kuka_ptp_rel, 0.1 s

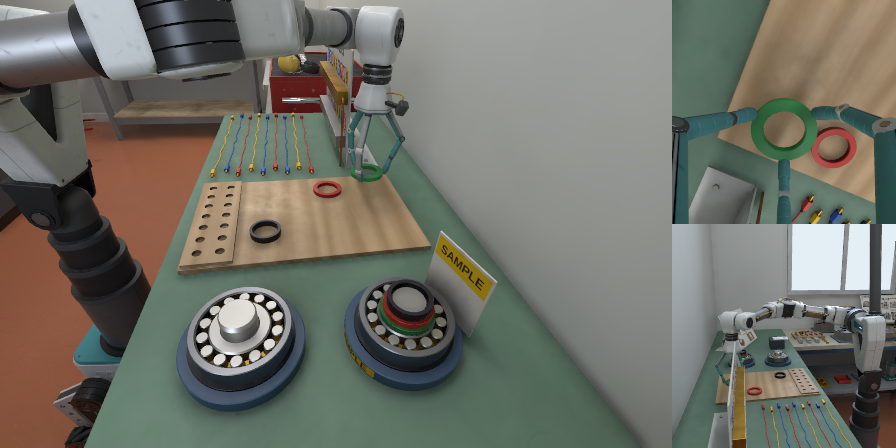R joints 105 3 -100 65 103 -86 -123, 694 74 922, 0 1 -100, -100 -7 0, 72, tips 0 -42 198, 37 21 199, -38 22 199. Torso joints 284. Base. Camera 577 -606 1270, 5 80 -60, 100 -4 3

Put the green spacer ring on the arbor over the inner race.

PTP_REL {A1 1.36, A2 3.76, A3 -0.70, A4 5.25, A5 0.65, A6 0.58, A7 1.23}
GRIP(58.0)
SET_torso({t1 -0.8})
